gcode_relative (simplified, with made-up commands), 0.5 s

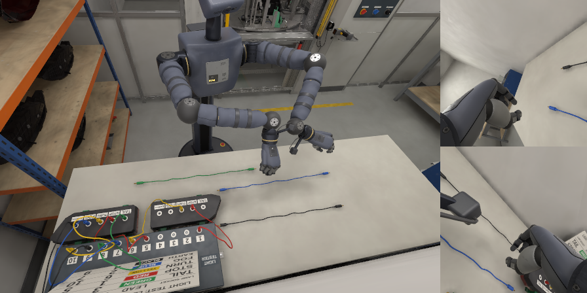R 639 4 187, -3 -14 -99, 99 -17 -1, 6, tips 15 32 125, 15 62 125, 7 44 74, -10 40 66, -21 40 59. L 657 323 188, 6 58 -81, -78 -48 -40, 5, tips 16 -32 124, 15 -62 126, 6 -44 74, -10 -40 66, -22 -39 60. Base. Camera 930 -395 908, -53 30 -79, 42 91 6

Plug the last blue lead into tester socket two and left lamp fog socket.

T1 G91 G1 X-17.3 Y-44.5 Z-23.5 A-13.5 B2.0 C-1.6 S5.5
T2 G91 G1 X15.0 Y18.1 Z-24.0 A6.0 B8.2 C-11.0 S5.3
